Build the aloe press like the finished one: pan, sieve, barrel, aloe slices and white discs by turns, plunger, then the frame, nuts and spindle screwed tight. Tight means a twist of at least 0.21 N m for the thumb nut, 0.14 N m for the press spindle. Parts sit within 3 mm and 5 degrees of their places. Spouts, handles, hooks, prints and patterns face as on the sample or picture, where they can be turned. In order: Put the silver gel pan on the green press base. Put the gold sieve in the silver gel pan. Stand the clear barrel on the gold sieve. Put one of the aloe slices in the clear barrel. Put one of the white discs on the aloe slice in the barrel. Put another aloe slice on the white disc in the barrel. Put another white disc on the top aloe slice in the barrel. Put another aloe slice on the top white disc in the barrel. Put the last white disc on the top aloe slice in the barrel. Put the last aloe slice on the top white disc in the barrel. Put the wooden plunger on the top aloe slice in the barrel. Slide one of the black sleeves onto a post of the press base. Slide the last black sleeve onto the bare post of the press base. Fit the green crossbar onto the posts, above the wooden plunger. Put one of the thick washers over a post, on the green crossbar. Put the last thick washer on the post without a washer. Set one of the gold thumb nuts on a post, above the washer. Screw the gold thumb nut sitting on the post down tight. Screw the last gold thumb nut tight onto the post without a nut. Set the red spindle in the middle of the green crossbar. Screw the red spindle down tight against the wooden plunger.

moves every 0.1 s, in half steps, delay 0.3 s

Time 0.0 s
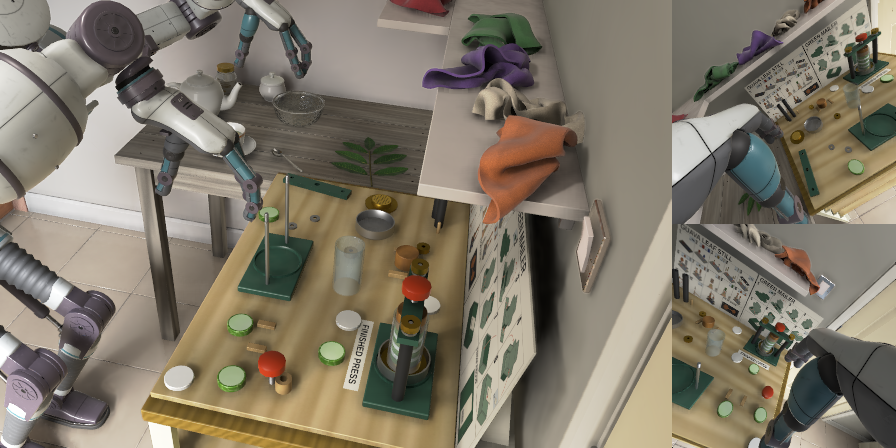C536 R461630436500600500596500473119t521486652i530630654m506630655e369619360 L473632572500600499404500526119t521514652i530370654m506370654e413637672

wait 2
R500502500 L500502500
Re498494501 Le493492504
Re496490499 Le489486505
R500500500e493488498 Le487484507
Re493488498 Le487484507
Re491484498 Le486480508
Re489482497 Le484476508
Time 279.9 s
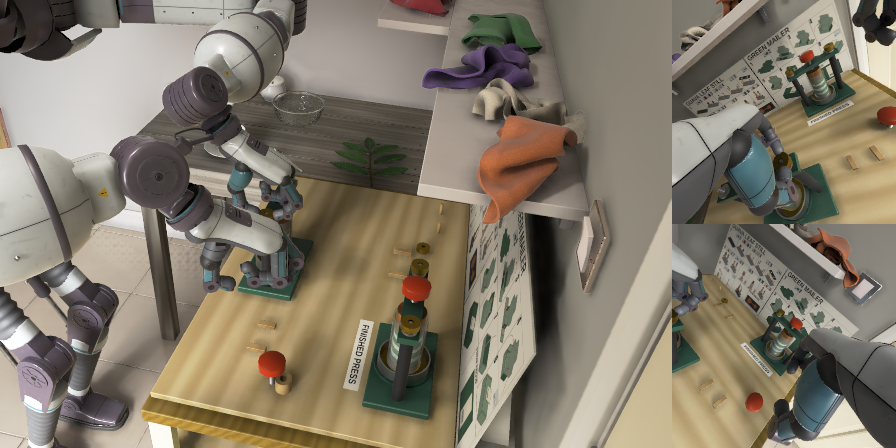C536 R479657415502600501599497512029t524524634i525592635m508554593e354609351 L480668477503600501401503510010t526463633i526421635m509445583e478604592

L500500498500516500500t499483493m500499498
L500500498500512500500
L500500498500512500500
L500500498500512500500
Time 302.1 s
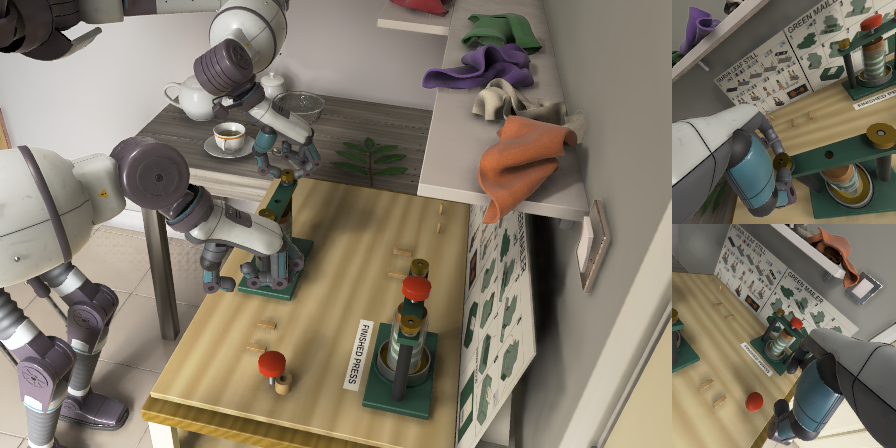C536 R479657415502600501599498512029t524524634i525592635m508554593e354609351 L487667511502600501400502496011t524464633i527422635m509444579e467604625

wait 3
Lt501492497i501508497
Lt501497499i501501499m500500502
L500500498t500502500i500495500m500500503
Lt500503500m500500503
Lt501502500m500500503
Lt502501500i499499500m500500503
hold
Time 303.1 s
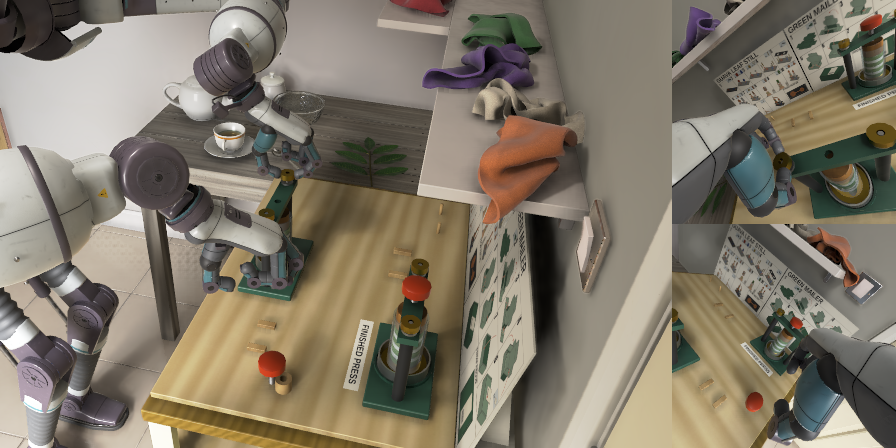C536 R479657415502600501599497512029t524524634i525592635m508554593e354609351 L487667511502600501400502496013t524465633i527420635m509444581e467604625

Lt501499500i499501500m500500502
Lt500496499i500505499
Lt500492498i501510498
Lt501490497i502511497m500500501
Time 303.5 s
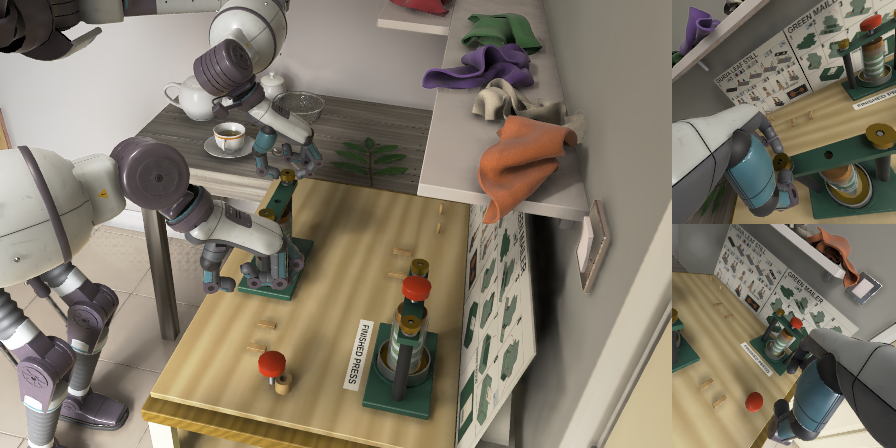C536 R479657415502600501599498512029t524524634i525592635m508554593e354609351 L487667511502600501400502496017t526467633i526417635m509444584e467604625

Lt499491498
Lt497491498i502509497m500500501
Lt496491497i503509496
Lt495491497i504510497
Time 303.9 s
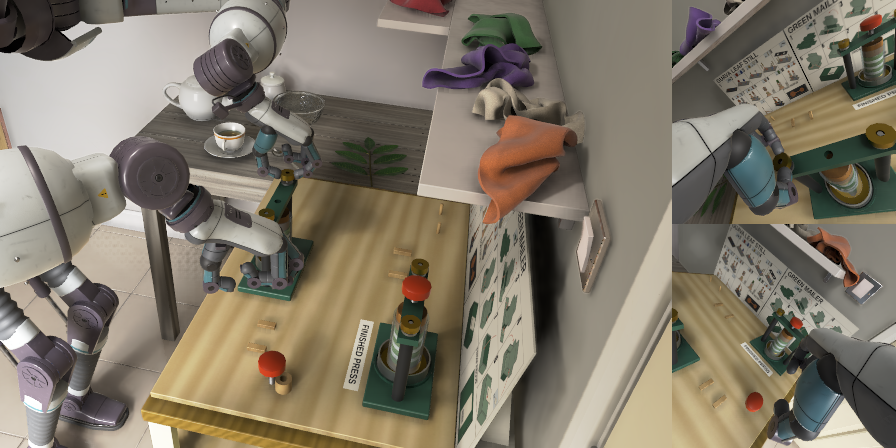C536 R479657415502600501599498512029t524524634i525592635m508554593e354609351 L487667511502600501400502496012t526464633i526421635m509444586e467604625

Lt495490497i505511496
Lt496488497i505511496
Lt496487497i503512496m500500501
Lt498487497i501512496
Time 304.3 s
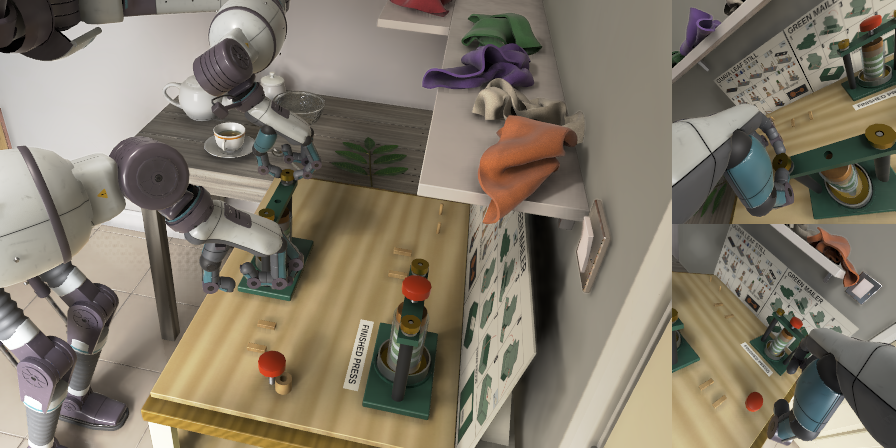C536 R479657415502600501599497512029t524524634i525592635m508554593e354609351 L487666511502600501400502496011t520464633i530422636m509444586e467604625

Li499511496
Lt497498499i503502499
Lt496501500i503498500
L502502502t497503500i502496500
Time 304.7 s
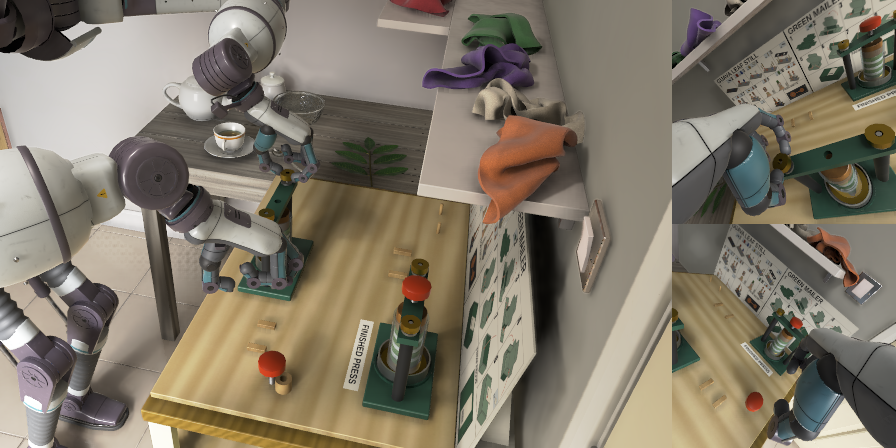C536 R479657415502600501599497512029t524524634i525592635m508554593e354609351 L487666511502600501400503496006t512461634i538425636m509444587e467604625

Lt503504500i498494500
Lt511505500i491493500
Lt516505500i486494500
Lt514503500i488497500
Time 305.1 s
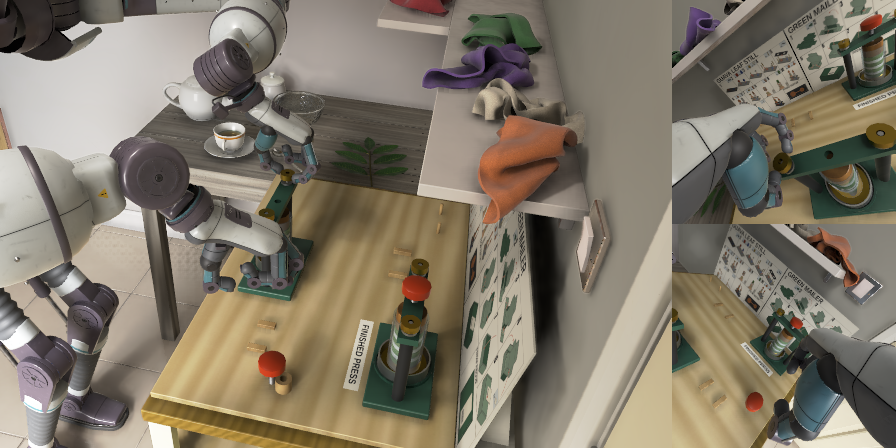C536 R479657415502600501599498512029t524524634i525592635m508554593e354609351 L487667511502600501400502496007t508462633i542424635m509444587e467604625

Lt508498499i494502499
Lt503494498i499508498
Lt501490497i501511497
Lt498491497i501510497
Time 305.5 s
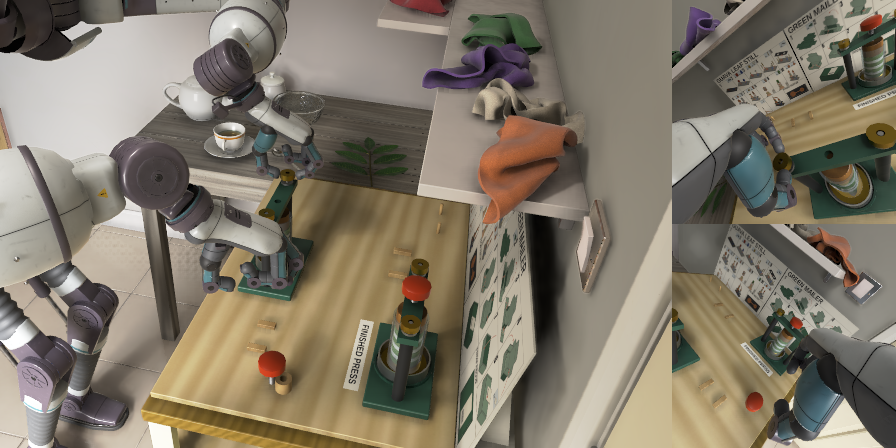C536 R479657415502600501599497512029t524524634i525592635m508554593e354609351 L487667511502600501400502496016t525467634i527417635m509444587e467604625

hold
Lt497491497i502509497
Lt496490497i504510497
Lt495489497i505510497
Lt495488497i506511496
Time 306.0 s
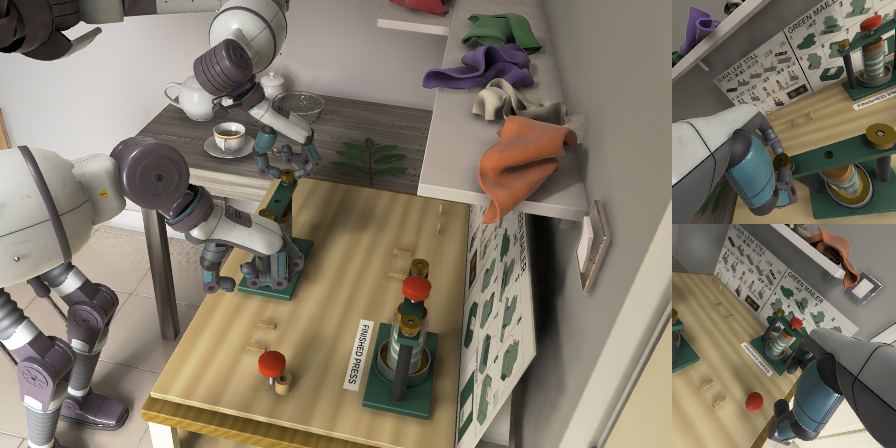C536 R479657415502600501599498512029t524524634i525592635m508554593e354609351 L487667511502600501400502496012t525464633i526421635m509444587e467604625

Lt495487497i504512496
Lt497487497i502512496
Lt499487496
Lt497497499i503503499
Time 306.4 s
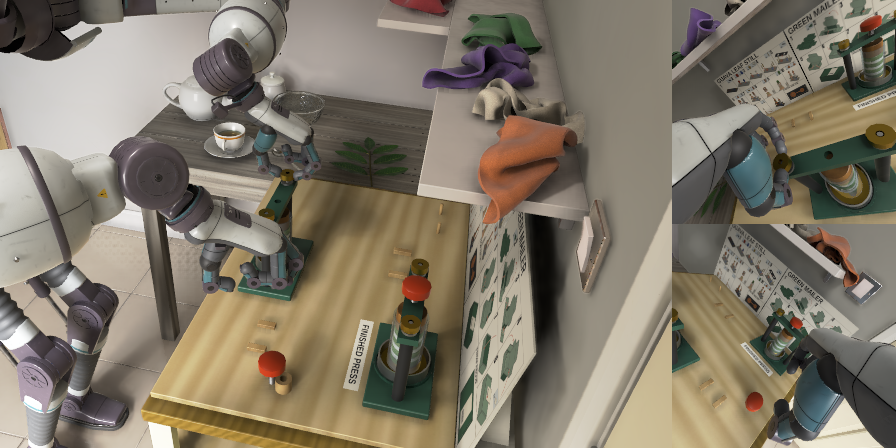C536 R479657415502600501599497512029t524524634i525592635m508554593e354609351 L487666511503600501400503496011t519464634i531422636m509444587e467604625

Lt496500499i503499499
Lt497501500i503497500
Lt501503500i500496500
Lt508505500i494494500
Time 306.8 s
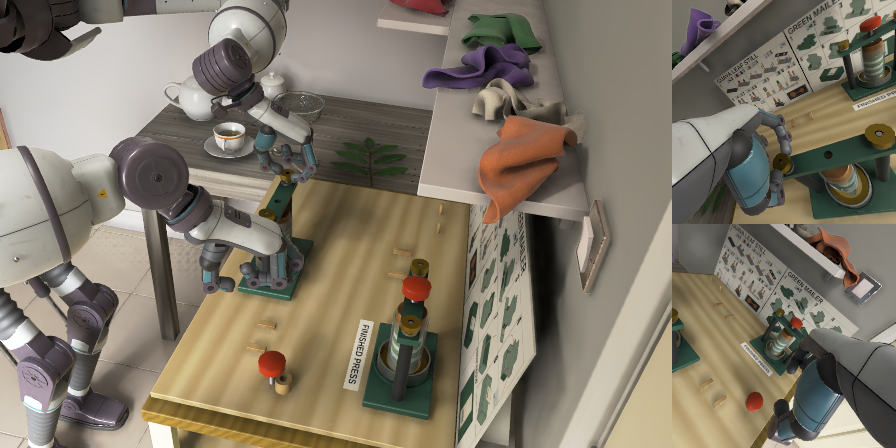C536 R479657415502600501599497512029t524524634i525592635m508554593e354609351 L487666511503600501400503496005t510460634i540427635m509444587e467604625

Lt514505500i487494500
Lt515504500i486495500
Lt510500499i491500499
Lt505496499i497505499
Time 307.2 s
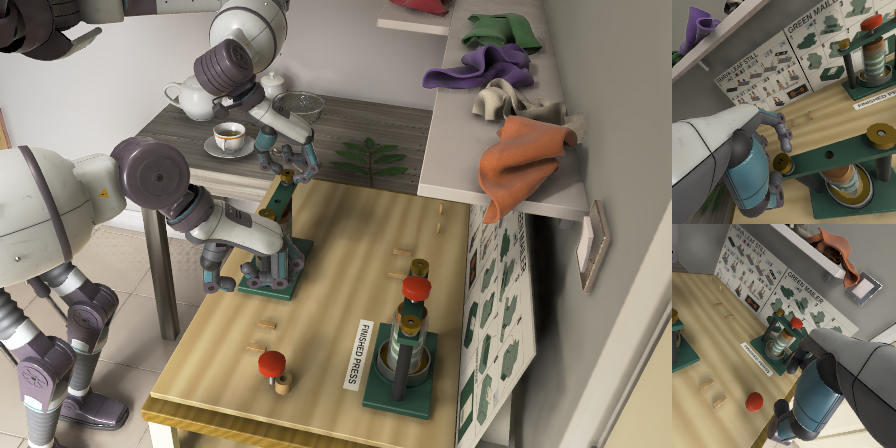C536 R479657415502600501599498512029t524524634i525592635m508554593e354609351 L487667511502600501400502496009t509462633i541423635m509444587e467604625

Lt502491498i501510498
Lt501490498i501510498
Lt498491497i501509497
Lt497491497i502509497
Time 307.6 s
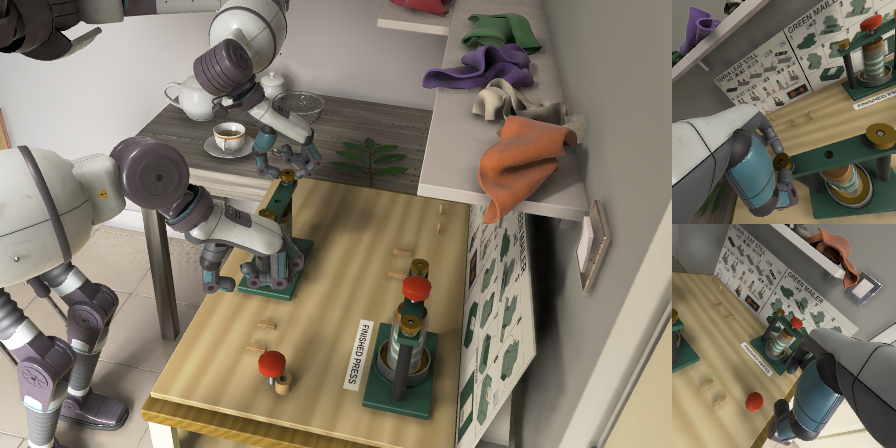C536 R479657415502600501599497512029t524524634i525592635m508554593e354609351 L487667511502600501400502496014t526466633i526420634m509444587e467604625

Lt496491496i504510496
Lt496490497i505510496
Lt495489497i505511496
Lt495488497i504512496
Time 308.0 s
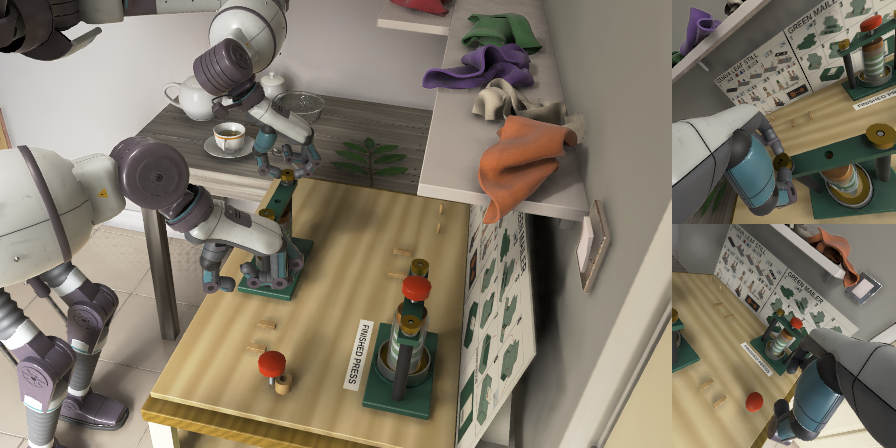C536 R479657415502600501599497512029t524524634i525592635m508554593e354609351 L487667511502600501400502496012t525464633i526421635m509444587e467604625

Lt497487497i503512496
Lt499486497i501512496
hold
Lt497499499i502501499
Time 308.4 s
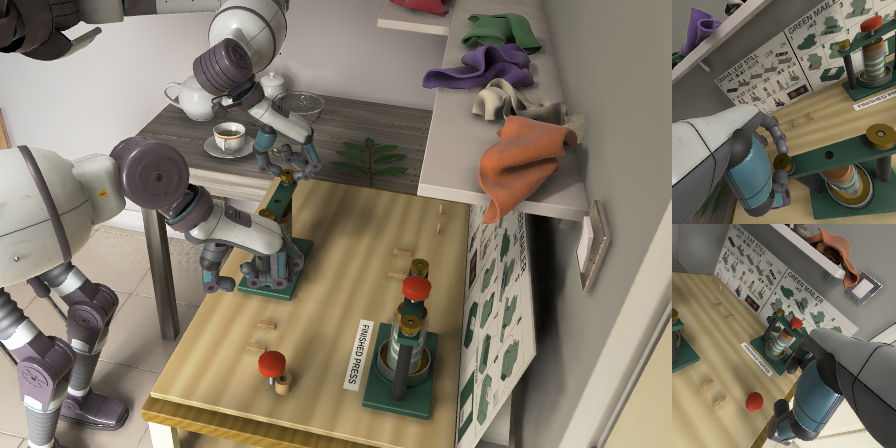C536 R479657415502600501599497512029t524524634i525592635m508554593e354609351 L487666511503600501400503496010t516463634i535423636m509444587e467604625

Lt496502499i502498500
Lt498503500i501497500
Lt505504500i496494500
Lt512505500i489493500
